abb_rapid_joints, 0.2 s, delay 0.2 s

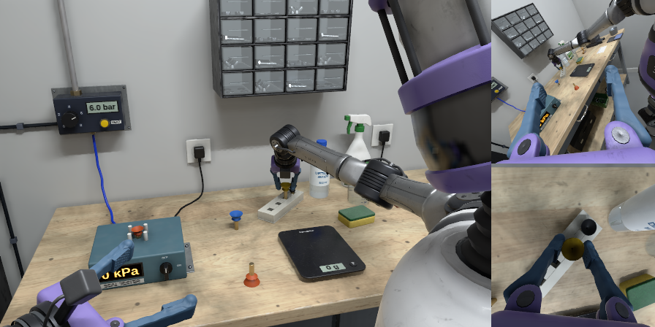R joints 66 50 -40 42 -144 79 48, 601 -700 78, 19 -43 -88, -90 -43 1, 29. L joints 35 33 -14 121 -65 69 -51, 385 87 306, -8 -99 -7, -96 10 -28, 100. Torso joints 273. Camera 74 360 608, 50 -78 -36, -84 -54 -2
T_ROB_R: MoveAbsJ [65.8,49.6,-40.4,41.8,-144.4,79.1,48.0], vmax, fine, tool0;
T_ROB_R: g_MoveTo 28.8;
T_ROB_L: MoveAbsJ [34.9,32.6,-14.3,121.3,-64.9,68.7,-50.8], vmax, fine, tool0;
T_ROB_L: g_MoveTo 100.0;
Set_torso [273.5];

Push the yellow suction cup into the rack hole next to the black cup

T_ROB_R: MoveAbsJ [65.0,49.2,-40.5,41.2,-144.3,78.0,48.3], vmax, fine, tool0;
T_ROB_R: g_MoveTo 20.5;
